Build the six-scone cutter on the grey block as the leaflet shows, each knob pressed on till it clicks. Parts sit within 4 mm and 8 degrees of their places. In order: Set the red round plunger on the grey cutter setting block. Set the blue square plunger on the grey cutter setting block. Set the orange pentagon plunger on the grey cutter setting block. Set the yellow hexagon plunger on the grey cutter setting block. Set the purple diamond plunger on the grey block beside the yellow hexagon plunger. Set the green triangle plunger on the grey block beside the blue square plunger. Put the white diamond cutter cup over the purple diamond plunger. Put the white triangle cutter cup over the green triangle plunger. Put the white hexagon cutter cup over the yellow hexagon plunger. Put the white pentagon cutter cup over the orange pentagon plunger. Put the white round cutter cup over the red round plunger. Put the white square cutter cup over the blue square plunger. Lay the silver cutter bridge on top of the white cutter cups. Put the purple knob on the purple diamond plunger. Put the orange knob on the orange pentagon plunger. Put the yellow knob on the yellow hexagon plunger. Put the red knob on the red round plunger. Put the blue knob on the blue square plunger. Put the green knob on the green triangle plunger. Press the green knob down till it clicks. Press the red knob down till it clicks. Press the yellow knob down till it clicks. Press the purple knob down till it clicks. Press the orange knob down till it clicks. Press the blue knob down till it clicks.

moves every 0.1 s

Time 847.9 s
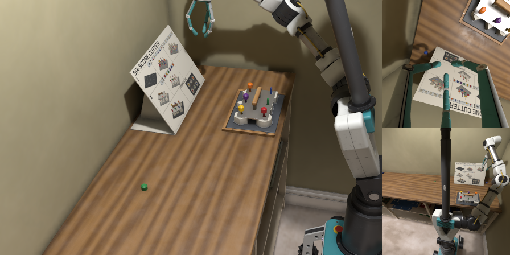C536 R496701693489599499462495408033t500478700i520511700m480511700e582678679

hold
R502500500
R506505507
R510512516
R517522530
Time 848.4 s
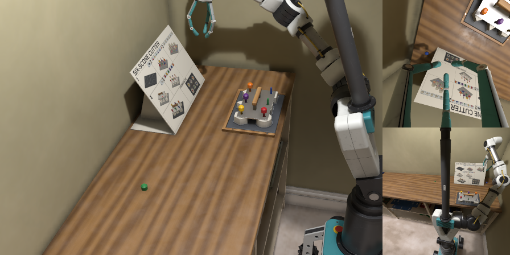C536 R498703695489599499462495408033t500478700i520511700m480511700e584680681

R520530540499500499500e517518525
R517536545
R508539545499500499500
R492541541
R479541535499500499500
